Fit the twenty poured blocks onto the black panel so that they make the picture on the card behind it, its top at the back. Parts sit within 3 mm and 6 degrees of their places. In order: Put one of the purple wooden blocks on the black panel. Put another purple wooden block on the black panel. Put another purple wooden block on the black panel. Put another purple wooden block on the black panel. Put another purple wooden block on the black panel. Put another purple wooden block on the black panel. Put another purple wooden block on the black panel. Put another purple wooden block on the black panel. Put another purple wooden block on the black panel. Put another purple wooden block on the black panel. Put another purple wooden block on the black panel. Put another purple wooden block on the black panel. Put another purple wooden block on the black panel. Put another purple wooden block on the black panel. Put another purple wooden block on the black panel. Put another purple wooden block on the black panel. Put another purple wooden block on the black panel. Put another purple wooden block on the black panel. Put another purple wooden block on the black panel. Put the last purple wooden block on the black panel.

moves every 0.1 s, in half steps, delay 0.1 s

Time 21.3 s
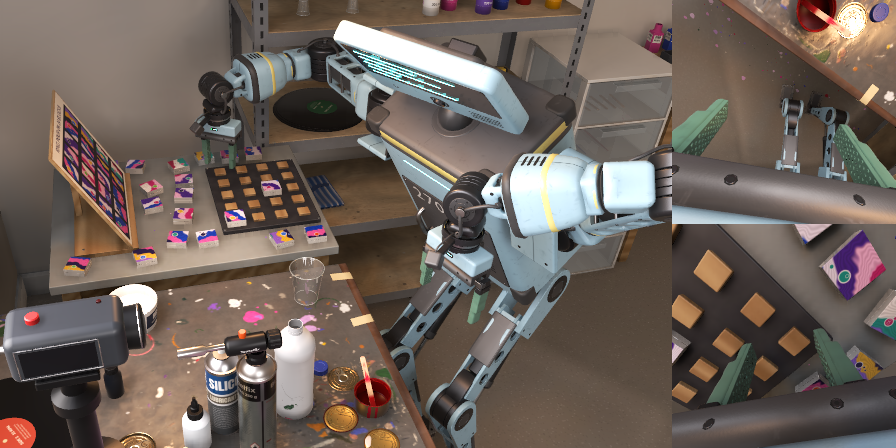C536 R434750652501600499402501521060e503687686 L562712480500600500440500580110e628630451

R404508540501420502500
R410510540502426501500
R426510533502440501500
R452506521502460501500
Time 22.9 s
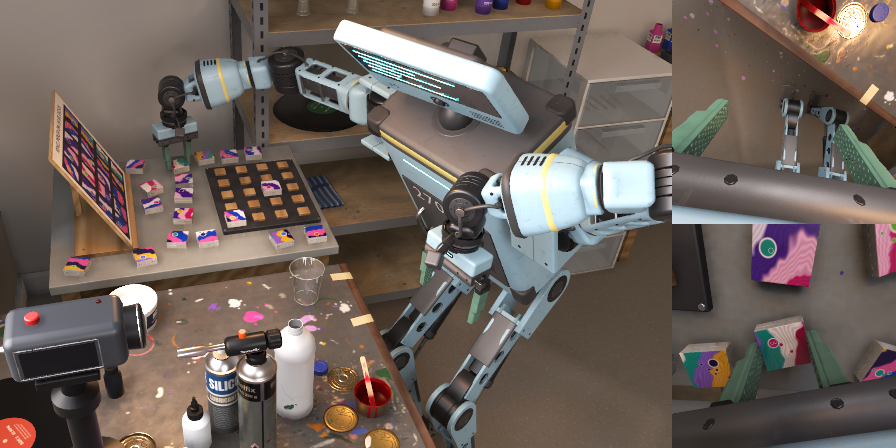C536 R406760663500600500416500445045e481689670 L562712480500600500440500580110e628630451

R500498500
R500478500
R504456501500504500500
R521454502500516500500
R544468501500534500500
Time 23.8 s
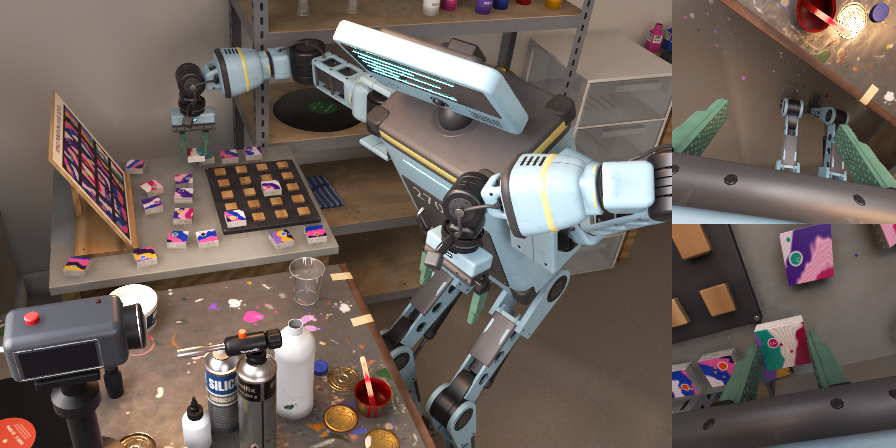C536 R425751665500600501400500491045e503687686 L562712480500600500440500580110e628630451

R625496505498594499500e615500546
R625500505499594498500e614500536
R627502505500594500500e617500527
R626504507500594500500e619498518
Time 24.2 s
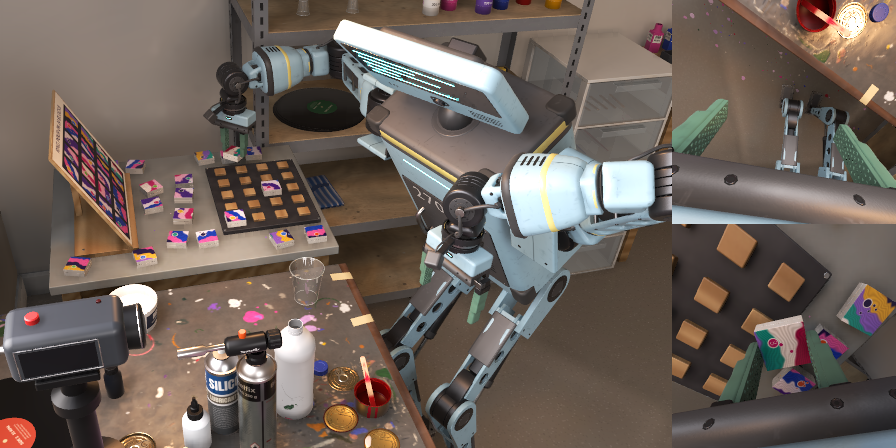C536 R452750666500600500418499557045e527687694 L562712480500600500440500580110e628630451

R613506507498584499500e612498510
R598506505498572499500e597496502
R568506502499552498500e566498498
R538506501499530498500
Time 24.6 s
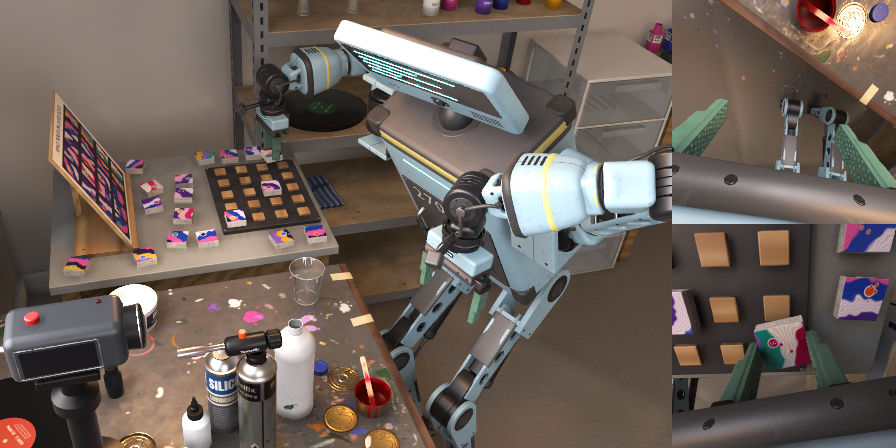C536 R472751667499600500458500591045e545687695 L562712480500600500440500580110e628630451

R517504501499514498500
hold
R500500500500500500500
hold
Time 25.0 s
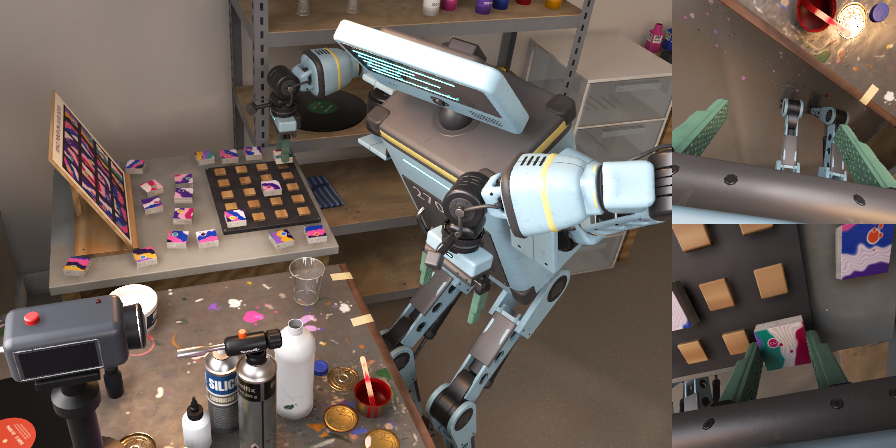C536 R478751667500600500472500596045e550687695 L562712480500600500440500580110e628630451

hold
R501510502
R502520501
R502522499
R500518500
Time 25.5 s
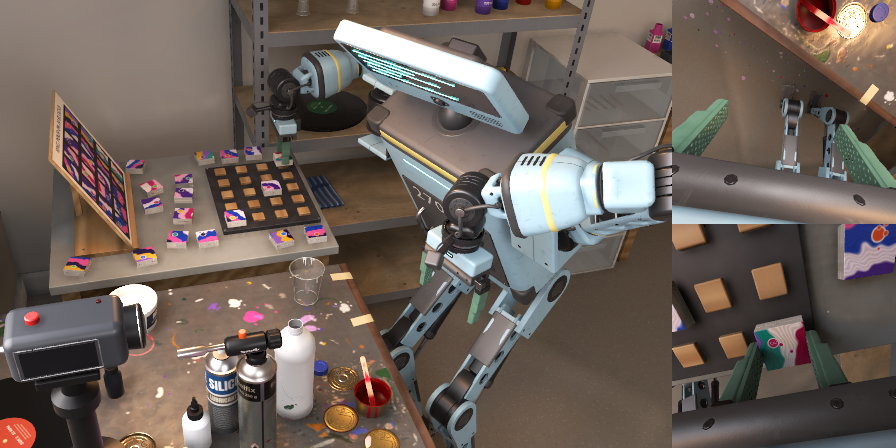C536 R478754668500600500472500596045e550687695 L562712480500600500440500580110e628630451

R498518501
R500516500
R500510500
hold
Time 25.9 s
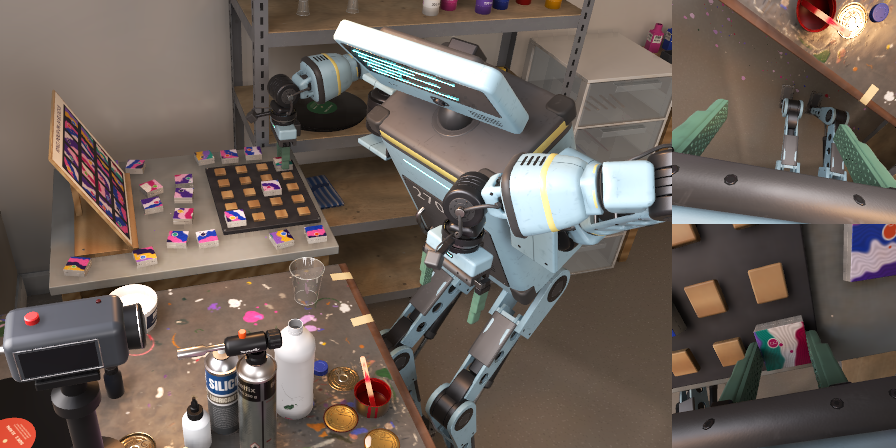C536 R478758668500600500472500596045e549687695 L562712480500600500440500580110e628630451

hold
R500502500500500500511
hold
hold
hold
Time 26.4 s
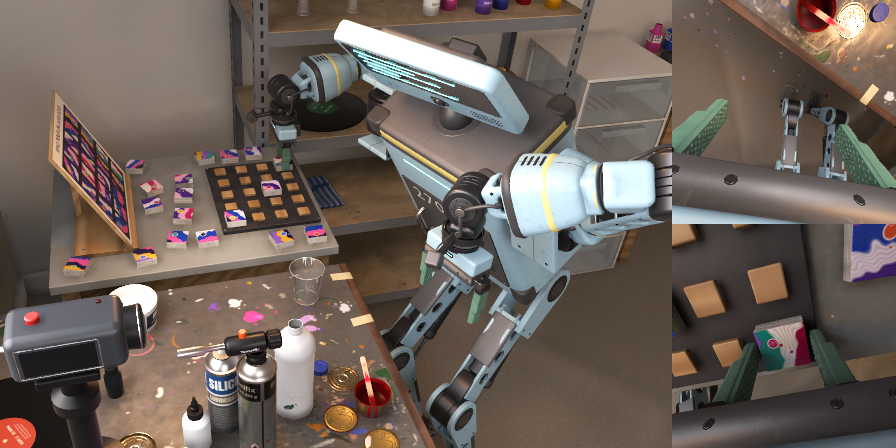C536 R478758668500600500472500596056e549687695 L562712480500600500440500580110e628630451

R500492500e502506499
R500476500e504504499
R494470502500492500500
R483476505501478498500
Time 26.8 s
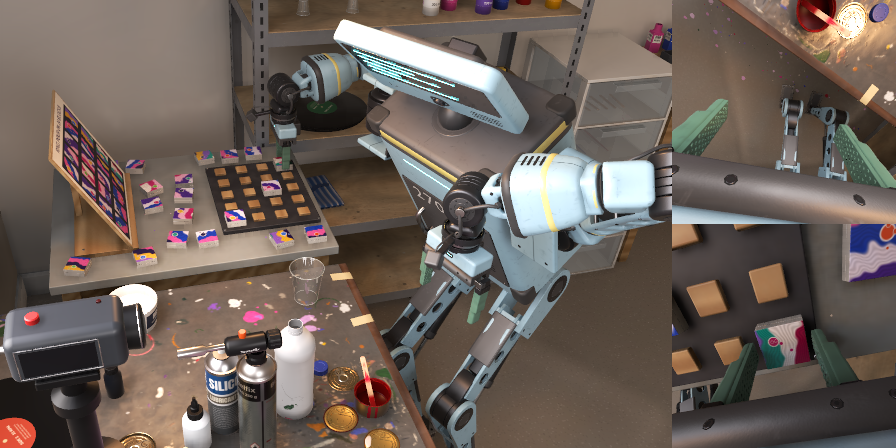C536 R478756668500600500472500596056e549688695 L562712480500600500440500580110e628630451

R462484512503456495500
R437488519504430493500e434494504
R422490524504412493500e420498499
R418494525506406494500e417496494
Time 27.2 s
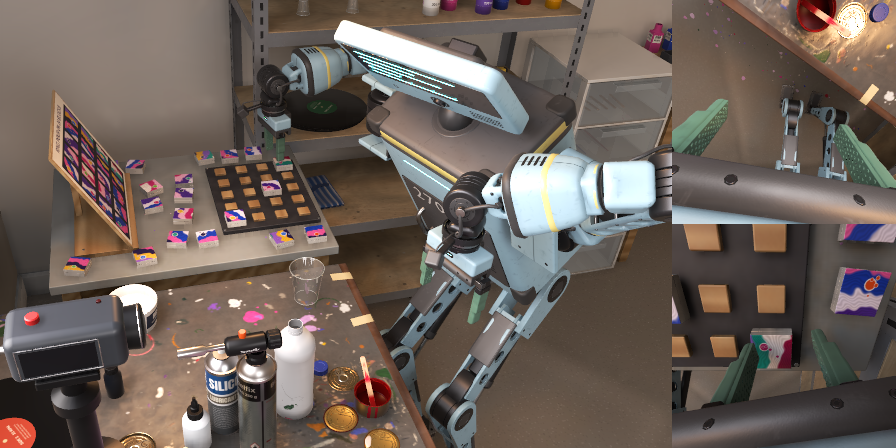C536 R468751671503600502436500577056e536686695 L562712480500600500440500580110e628630451

R418498525507404496500e422496491
R418502525508404498500e429498488
R422506526508408500500e440500487
R432510523508420500500e455500489
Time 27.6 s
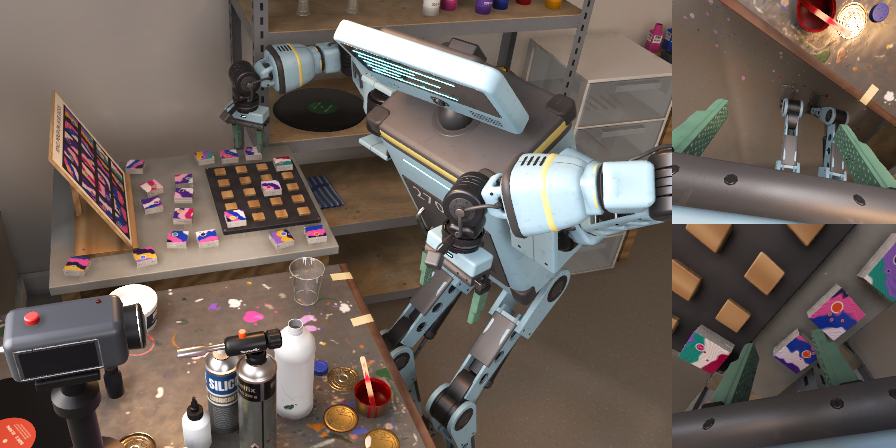C536 R452751675503600508403501525056e524685694 L562712480500600500440500580110e628630451

R446508516506438500500e468500491
R466506511504458501500
R483504505502478501500
hold
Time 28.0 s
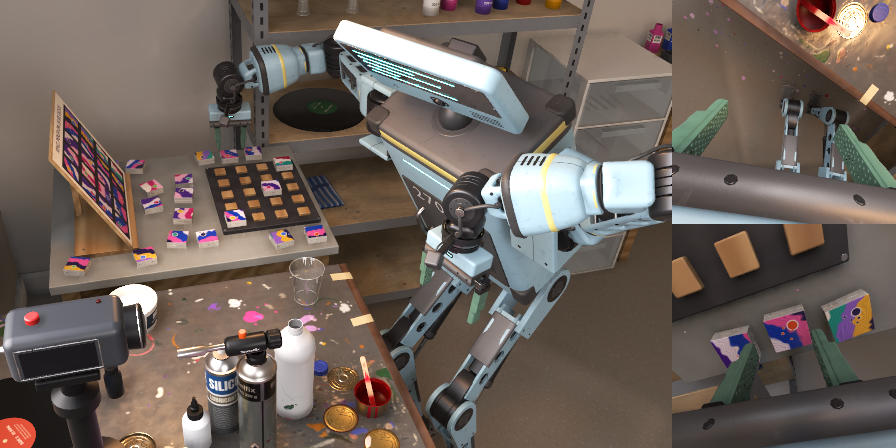C536 R440753679498599513402501478056e516685692 L562712480500600500440500580110e628630451

hold
hold
R500516500
R498532501
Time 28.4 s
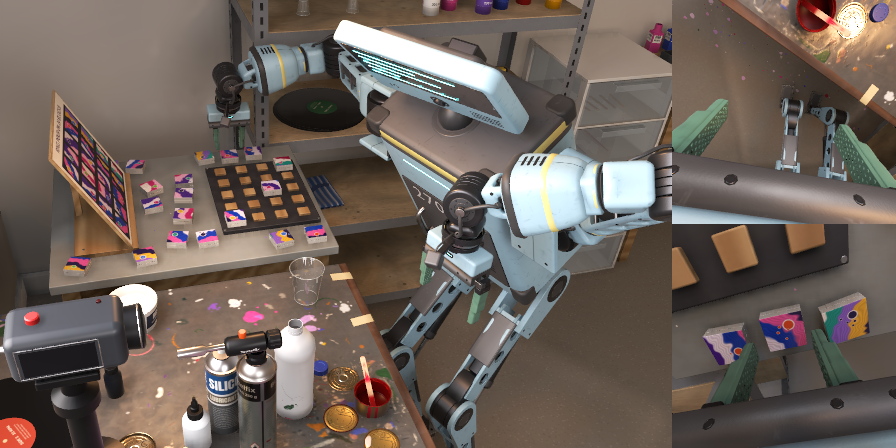C536 R439753679497599513403500475056e515685691 L562712480500600500440500580110e628630451

R498538501
R500534500500500500477
R500518500
R500506500
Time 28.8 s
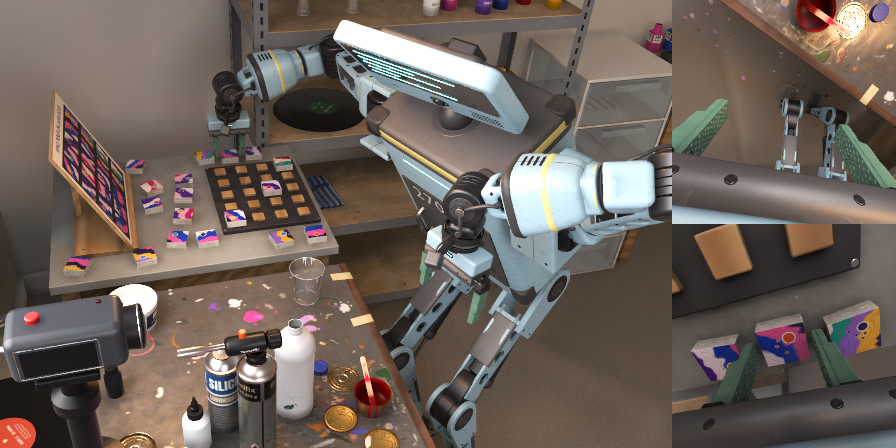C536 R439760679497599513403500475053e514685691 L562712480500600500440500580110e628630451

hold
R500496500
R500476500e507504502
R501454498500502500500e509504503
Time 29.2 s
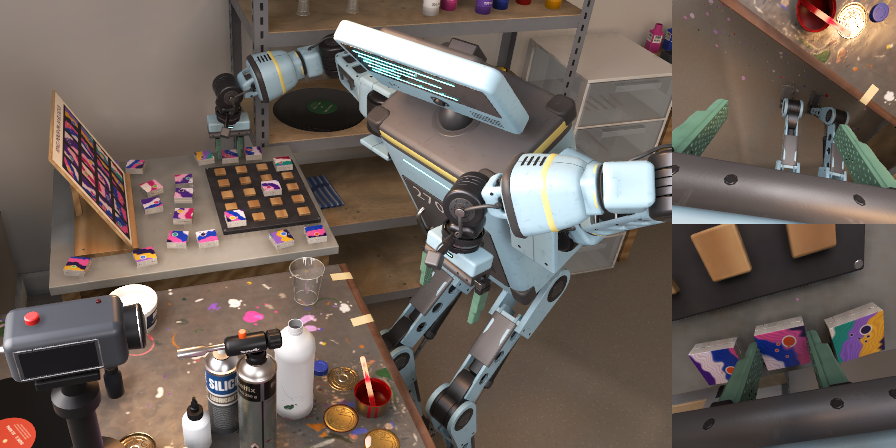C536 R439760679497599513403500475045e514685691 L562712480500600500440500580110e628630451

R502456487500516500500
R499468471500534500500
R499484448500558500500
R500492431500578500500e460504485
